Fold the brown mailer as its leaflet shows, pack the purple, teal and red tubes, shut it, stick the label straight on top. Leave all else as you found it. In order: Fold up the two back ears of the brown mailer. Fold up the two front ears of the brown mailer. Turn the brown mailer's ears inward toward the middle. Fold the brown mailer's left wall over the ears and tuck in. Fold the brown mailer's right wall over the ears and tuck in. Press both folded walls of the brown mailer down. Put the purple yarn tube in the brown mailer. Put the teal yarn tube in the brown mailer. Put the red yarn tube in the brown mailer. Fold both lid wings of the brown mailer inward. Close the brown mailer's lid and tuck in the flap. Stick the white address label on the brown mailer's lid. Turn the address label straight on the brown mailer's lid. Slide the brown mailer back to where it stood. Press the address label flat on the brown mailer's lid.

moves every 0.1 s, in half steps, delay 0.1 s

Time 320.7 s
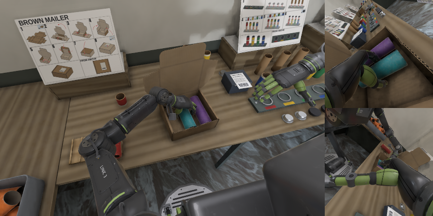C553 R608617353480598493407479469096t606484570i522613621m504617623r487615619l470608600e672590302 L528661360510599503406510469066t515494624i524413625m506411625r490459561l479461555e449614297

L494488494506502480500l500500502
L491484492510500471500r500499503
L489484491512500467500r500500502l500500502
L489482491512500467500
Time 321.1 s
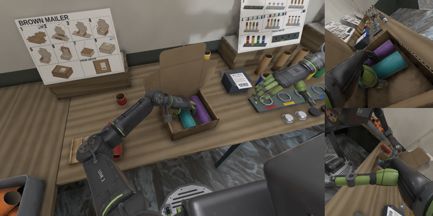C553 R608617353480598493407479469096t606484570i522613621m504617623r487615619l470608600e672590302 L527659360526596509408527470065t514494624i524413625m506413625r490458564l479461557e445620290

L491482492511500469500r500501501l501500502
L502488497508500477500r500501501
L520496506503500488500
L536498512
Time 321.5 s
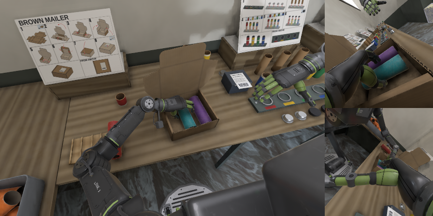C553 R608617352480598493407479469096t606484570i522613621m504617623r487615619l470608600e672590302 L528656359544588515416547472065t514494624i524413625m506413625r490460565l479461559e445626285

L540498512r500500501
L529476507497500508500e509474530
L509432501494500520500e490432541
L489404495491500528500e482412541
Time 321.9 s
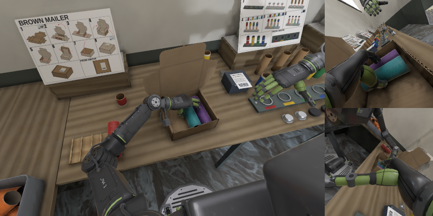C553 R608617353480598493407479469096t606484570i522613621m504617623r487615619l470608600e672590302 L534650362538592513413540472065t514494624i524413625m506413625r490460566l479461560e447620292

L476404486490500529500e482412531
L452426478492500526500e475428510
L427460469493502517500e461458479
L409486464496504509500e452482456
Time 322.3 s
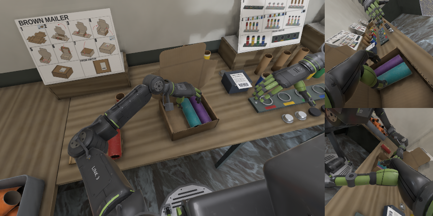C553 R608617353480598493407479469096t606484570i522613621m504617623r487615619l470608600e672589302 L526635358521597508407523470065t514494624i524413625m506413625r490460566l479461560e441605294

L404496460497504508500e452490449
L404498460497504508500e454490446
L407498460497504508500e457488442
L407496460497504508500
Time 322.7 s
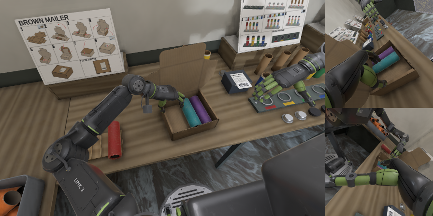C553 R608617352480598493407479469096t606484570i522613621m504617623r487615619l470608600e672590302 L503635349515599505405516472065t514494624i524413625m506413625r490460566l479461560e430602281

L406498461497504508500
L404498463498504506500
L406498461497504508500
L406498461497502508500
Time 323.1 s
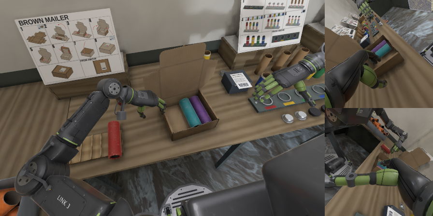C553 R608617352480598493407479469096t606484570i522613621m504617623r487615619l470608600e672590302 L484634342511599504404511475065t514494624i524413625m506413625r490460566l479461560e423600269

L406498461497502508500
L406496461497504508500e482476452
L406498461496504507500
L407500463497504508500
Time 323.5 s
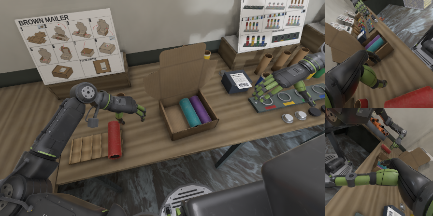C553 R608617352480598493407479469096t606484570i522613621m504617623r487615619l470608600e672590302 L461634333505600502403505477065t514494624i524413625m506413625r490460566l479461560e419596258

L408504461497504508500
L424522469498502506500
L453556481
L478560490498500503500
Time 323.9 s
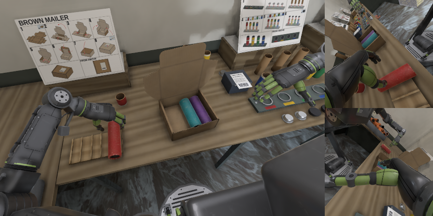C553 R608616352480598493407479469096t606484570i522613621m504617623r487615619l470608600e672590303 L445641327501600501402501479065t514494624i524413625m506413625r490460566l479461560e418595251

L493530496
hold
hold
hold
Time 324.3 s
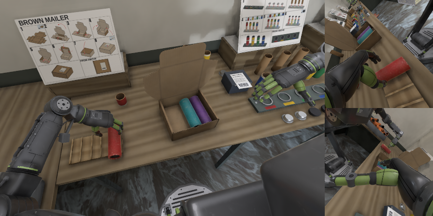C553 R608617353480598493407479469096t606484570i522613621m504617623r487615619l470608600e672590303 L444645327500600500402500479065t514494624i524413625m506413625r490460566l479461560e418596250

hold
hold
L503498499
hold
hold
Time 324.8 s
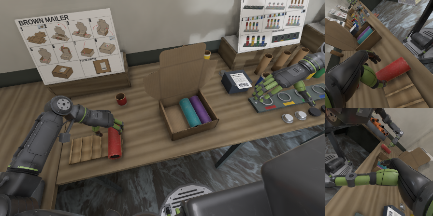C553 R608617352480598493407479469096t606484570i522613621m504617623r487615619l470608600e672590303 L444645327500600500402500478065t514494624i524413625m506413625r490460566l479461560e418596251

hold
L499522497t501501500i500498500m500498500
L499546497
L499554497500498500500
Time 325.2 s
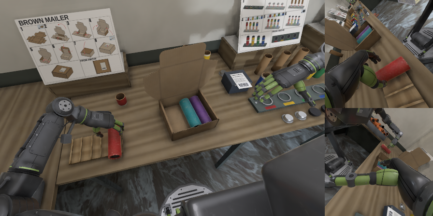C553 R608617352480598493407479469096t606484570i522613621m504617623r487615619l470608600e672590303 L444650327500600500402500478067t515494624i524412626m506412625r490460566l479461560e418598251

L501550496t500501500
L502542497
L501532498
L499516497
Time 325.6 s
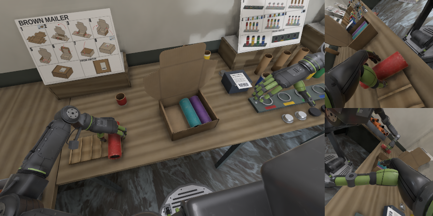C553 R608617352480598493407479469096t606484570i522613621m504617623r487615619l470608600e672590303 L444659326500600500403500478068t515495624i524412626m506411625r490460566l479461560e418601251

L499504497
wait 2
Lt500495500i500505500m500505500
hold
Lt500495500i500505500m500505500
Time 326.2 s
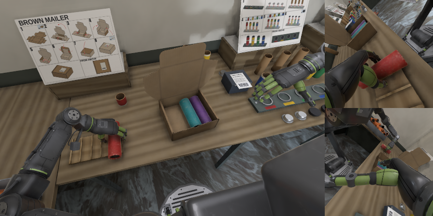C553 R608617352480598493407479469096t606484570i522613621m504617623r487615619l470608600e672590303 L444660326500600500403500478064t515493624i524414626m506414625r490460566l479461560e418601251

Lt500496500i500505500m500505500
Lt500496500i500505500m500505500
Lt500496500i500505500m500505500
Lt500496500i500505500m500505500
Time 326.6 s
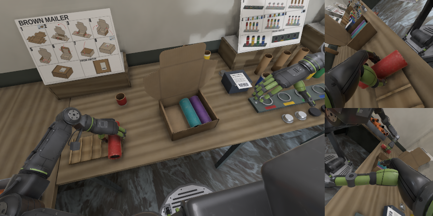C553 R608617352480598493407479469096t606484570i522613621m504617623r487615619l470608600e672590303 L444660326500600500403500478053t515488624i524420626m506420626r490460566l479461560e418601251

Lt500497500i500501500m500501500
Lt500489499i499504499m500504499r500500498l500499498
Lt501481498i499508499m500508498r500500497l500500497
L501486498t501479497i499510499m500510498
L501462498t501479496i499512498m500511497r500500497l501500497
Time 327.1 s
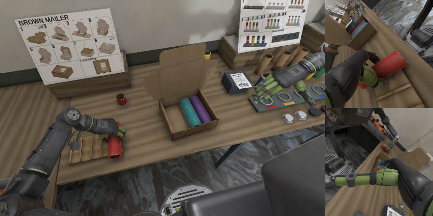C553 R608617353480598493407479469096t606484570i522613621m504617623r487615619l470608600e672590303 L444659326500600500403500478049t515486625i524421625m506421625r490460564l479461557e418601251

L501434498m500512497r500500497e494472494
L501414498l501499498
L514408504500498500500i499511499r500500497l500500498
L536414512500496500500
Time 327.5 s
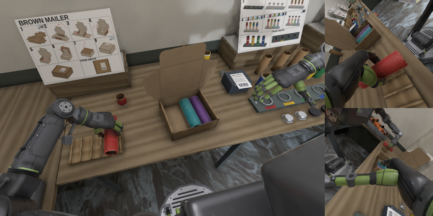C553 R608616352480598493407479469096t606484570i522613621m504617623r487615619l470608600e672590302 L445643327500600500403500477049t515486624i524422625m507422625r490460560l479460554e417595250

L559436523500496500500t502478497m499510498r500499497l500500498
L578466530500494500500
L591486536500492500500
L596494537500492500500r500499498l500499499
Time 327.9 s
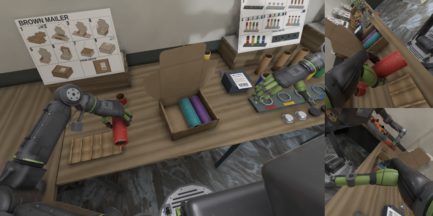C553 R608617353480598493407479469096t606484570i522613621m504617623r487615619l470608600e672590303 L464634334499600500404499472049t515486624i524422626m506422625r490459558l479460552e419596258

L596496537500494500500
L594496536500496500500e521504562
L595498534501496503500r499499499l500499499
L595498534499498504500
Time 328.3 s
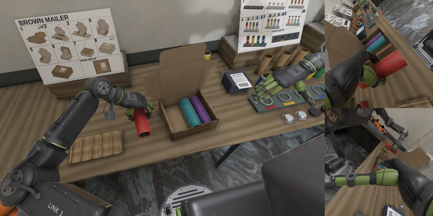C553 R608617353480598493407479469096t606484570i522613621m504617623r487615619l470608600e672590302 L482634342498600499405498469049t515486625i524422626m506422625r490458556l478459551e424597272

L595498534498500506500
L595500534498500506500
L595500534498500506500
L595498534501500506500e560490576
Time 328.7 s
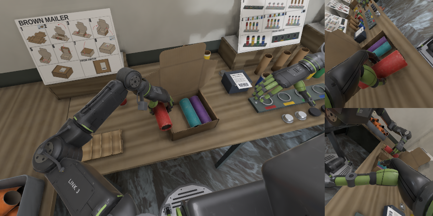C553 R608617353480598493407479469096t606484570i522613621m504617623r487615619l470608600e672590302 L506634350493600497405492469049t515486625i524422626m506422625r490457556l478459551e435598289

L586510530501500506500
L564530526499500504500
L539534517
L516516506
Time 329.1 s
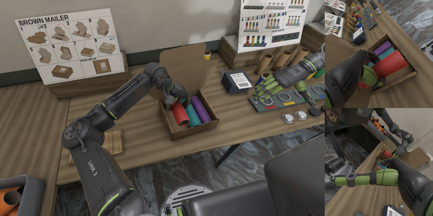C553 R608617353480598493407479469096t606484570i522613621m504617623r487615619l470608600e672590302 L518639355489599496406489469049t515486625i524422626m506422625r490457556l478459551e445599300

hold
hold
hold
hold
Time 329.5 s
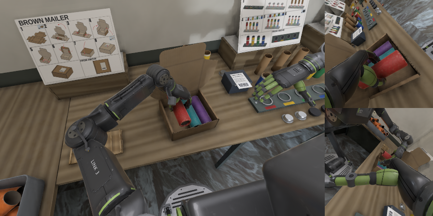C553 R608617352480598493407479469096t606484570i522613621m504617623r487615619l470608600e672589302 L518639355490599497406489469049t515486625i524422626m506422625r490457556l478459551e446599300

L499534502
L498568506
L497578505
L498568503
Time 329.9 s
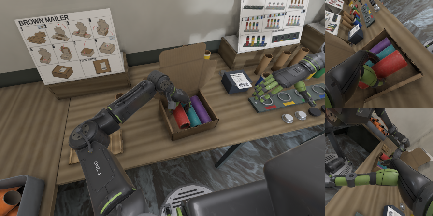C553 R608617353480598493407479469096t606484570i522613621m504617623r487615619l470608600e672590302 L518653357490599496405489469049t515486625i524422626m506422625r490457556l478459551e447605299

L500558500
L499546497
L499526497e501506498
L499508497
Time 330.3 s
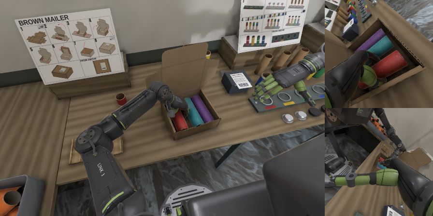C553 R608617352480598493407479469096t606484570i522613621m504617623r487615619l470608600e672590302 L518661357490599497405490469049t515486625i524422626m506423625r490457556l478459551e448609298

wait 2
Lt501484498i499508499m500507498
Lt500494500i500503500m500502500
Lt500501500i500499500m500499500
Lt500503500i500497500m500496500
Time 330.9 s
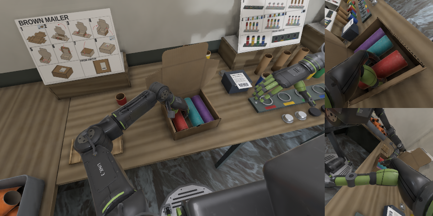C553 R608617352480598493407479469096t606484570i522613621m504617623r487615619l470608600e672590302 L518661357490599497405490469051t515488625i524421626m506422626r490457556l478459551e447609298

Lt500505500i500495500m500494500
hold
hold
Lt500505499m500493500
Lt500506499m500492500
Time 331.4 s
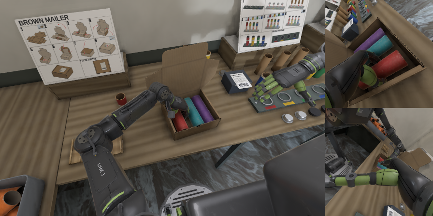C553 R608617352480598493407479469096t606484570i522613621m504617623r487615619l470608600e672590302 L518661357490599497405490469054t515488625i524417626m506422626r490457556l478459551e447609298

Lt500507499m500491500
Lt500509499
Lm500490500
Lt501511499m500489500
Lm500488500
Lt501513499m500487500
Lm500486500
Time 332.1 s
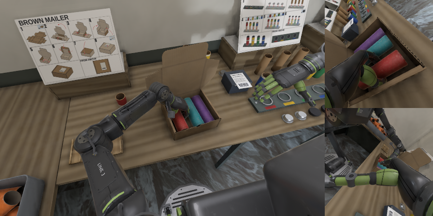C553 R608617353480598493407479469096t606484570i522613621m504617623r487615619l470608600e672590302 L518661357490599497405490469053t516488625i524417626m506422625r490457556l478459551e447609298

L497496498t500514499m500485500
L497470498t500515498m499484499
L499438497t500516498m499483499
L501410498t501516498m499482500
L496402495t500504500i500501500m501494501r501502510l501502509
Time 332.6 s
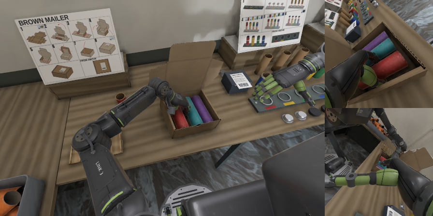C553 R608617353480598493407479469096t606484570i522613621m504617623r487615619l470608600e672590302 L518650357490599497405490469060t515492624i524417626m505416625r490457556l478459551e447604299

L482404483503496495500t500491500i500505500m501505500r501502508l501502507
L463416468505490489500t500477499i499509499m501517498r500500503l501501503
L440442453507486483500t501479498i499508499m500513498r500500497l501500498e430484432
L425468439510484478500t500505500i500495500m500496501r500500502l500500502
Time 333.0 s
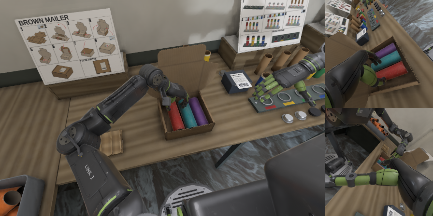C553 R608617353480598493407479469096t606484570i522613621m504617623r487615619l470608600e672590302 L511633351498600500407498463038t516478623i523425625m506425624r490459561l479460556e437598292

L418480431512482474500r500499503
L417480433512480474500r500499503
L419480434511480476500r500500502
L425484439510482478500
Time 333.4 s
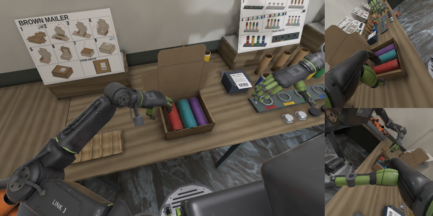C553 R608617352480598493407479469096t606484570i522613621m504617623r487615619l470608600e672590302 L492628336517598512417521449058t515489624i523417626m506417626r490459565l479461559e421599263

L454490460506490484500
Lr500501501
L500498500500500500500
L501500503
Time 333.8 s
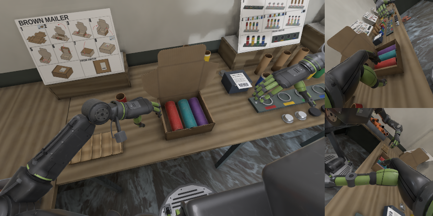C553 R608617352480598493407479469096t606484570i522613621m504617623r487615619l470608600e672590302 L488627333522597515419526447058t515490624i523417626m506417626r490460566l479461559e418597252

hold
L499498497
hold
hold
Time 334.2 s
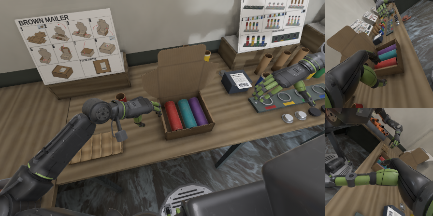C553 R608617352480598493407479469096t606484570i522613621m504617623r487615619l470608600e672590303 L488627333521597515419526447058t515490624i523417626m506417626r490460567l479461559e418597252

L498498496
hold
hold
hold
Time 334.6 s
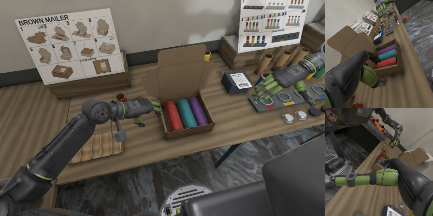C553 R608617352480598493407479469096t606484570i522613621m504617623r487615619l470608600e672590303 L488627333521597515419526447058t515490624i523417626m506417626r490460567l479461559e418597251

hold
Lt504498501i501496500m500499500
Lt530482499i501481497m500489501r500501505l500500501
Lt551458486i502463489m500466499r498493531l499500516
Lt549437468i502455480m499447488r494453553l492479540
Lt518430455i502464479m498447478r490408533l483435536
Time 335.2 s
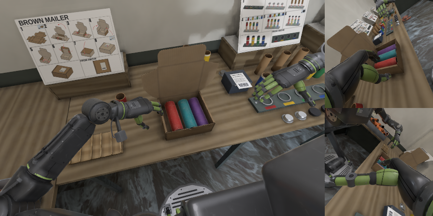C553 R608617352480598493407479469096t606484570i522613621m504617623r487615619l470608600e672590303 L488627333521597515419526447056t567452612i526380616m506382625r488452602l478459579e418597251

Lt489444461i501481486m498466479r494409502l480421509
Lt485470478i500491492r499446481l487441485
Lt493489491i500494494m500495494
Lt494496498r501491491l501492493
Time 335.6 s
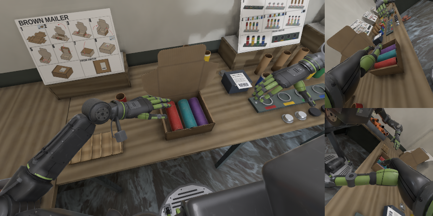C553 R608617352480598493407479469096t606484570i522613621m504617623r487615619l470608600e672590303 L488627333521597515419526447029t560399575i526360601m504348604r482363605l459382589e418597251

Rt501504501i500504498 Lt495498500r500494494l501497498
Rt505528505i501507496m500506499r500502499 Li500499499l501499499
Rt498568506i503523484m500519493r499510495l498503498 Lr500499499
Rt474595504i504524482m500523490r497519488l495506495
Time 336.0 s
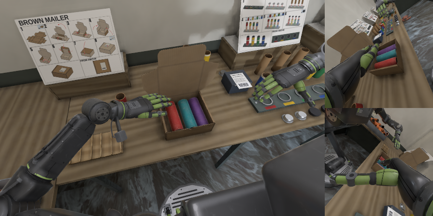C553 R608617352480598493407479469096t610500573i522616619m504621623r487616619l470608600e672590303 L488627333521597515419526447029t555396574i527357597m505347602r482356598l460377586e418597251

Rt451587501i504522481m501526483r496523483l492513487
Rt453554500m501516488r497515489l492513487
Rt467525498m500511490r498510491
Ri501505494r499505494
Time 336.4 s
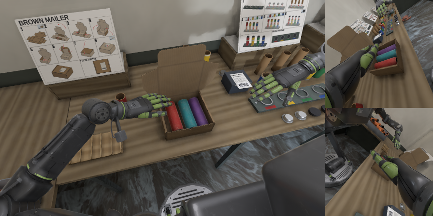C553 R608617352480598493407479469032t567597576i526639602m505650606r483641602l462620589e672590303 L488627333521597515419526447029t555396574i527357597m505347602r482356598l460377585e418597251

Rt492504499i500504496
R492492497499508502500r500502498l500501499 L506498499496496492500
R481484497498520503500t498501500i500503496 L513498502489490481500
R473478497499526504500i501503496 L518496502487486472500
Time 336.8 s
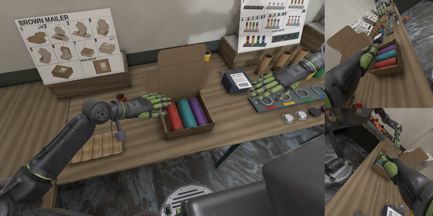C553 R606616353479598493406478473029t556603575i526643598m504653603r482645597l460623585e673589301 L489627333525596513422528445029t555396574i527357597m505347602r482356598l460377585e418597252

R469474496501528506500i500501498 L519496503487484470500
R468474498501530506500 L519496503485482471500
R468474498499530504500i500499501 L519496503485482471500
R469474496498530506500 L519498503485484468500
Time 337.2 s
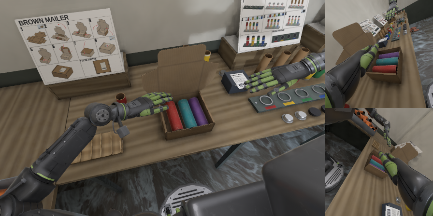C553 R599610353475597498403475497030t555604575i527644596m504653603r482645597l461623585e675587298 L495626334547588506439537430029t555396574i527357597m505347602r482356598l460377585e418600251

R469476496500530507500 L519498503485484468500
R471476497501528506500 L519498503485484471500
R471474497501528506500 L521498502485484471500
R468474498500530507500 L521498502487484470500
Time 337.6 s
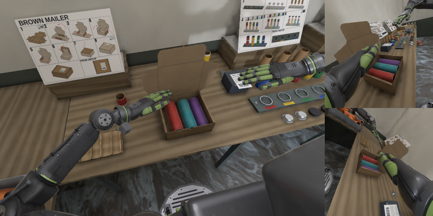C553 R593606353471596503405471515030t555604575i527643597m504653602r482645597l461623585e676586294 L499626335563578503454540421029t555396574i527357597m505347602r482356598l460377585e419602250

R468476498498530506500 L521500502487484470500
R468476498499530504500 L522500503484484470500e501506498
R468476498499528504500 L522500503484482470500
R468474498499528504500 L521498502487482470500
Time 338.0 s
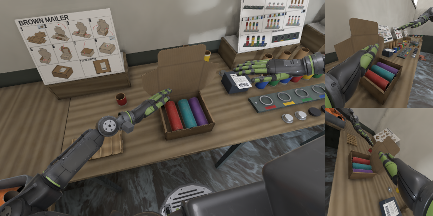C553 R585600353469595509414468539030t555604575i527643597m504653602r482645598l461623585e676585294 L505625336580560505477538410029t555396574i527357597m505347602r482356598l460377585e419604249

R468474498499530504500 L521500502487484470500
R462472499498530506500 L522498503485484471500
R457472503498528506500e483498539 L522498503485484471500
R450470510498524503500e470496559 L523500501484484470500
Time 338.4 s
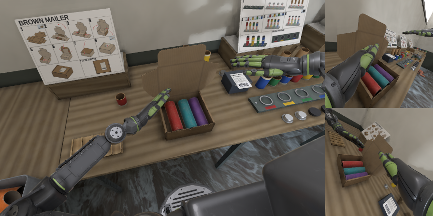C553 R577595353468594515425465557030t555604575i527643597m504653602r482645598l461623585e674585300 L510624337591541510496531405029t555396574i527357597m505347602r482356598l460377585e420608249

R439466520496522502500e453496582 L523502501484484470500
R430468526492516502500e438494593 L523502501487484470500
R426468532490508501500e429488590 L522500500487482470500e507524500
R426470535491504499500 L523498501485482471500e509526508
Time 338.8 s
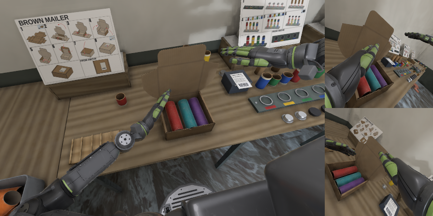C553 R565589358469594514433468567030t555604575i527643597m504653602r482645598l461623585e661583319 L515624337596523517512520403029t555396574i527357597m505347602r482356598l460377585e422614249

R426470535492502497500 L523496501485484471500e513532509
R427474534492500497500 L524510499485486471500e519542503
R427478534492500497500 L523522498488486475500e527552496
R430488530494500498500 L516536498492490483500e530556487
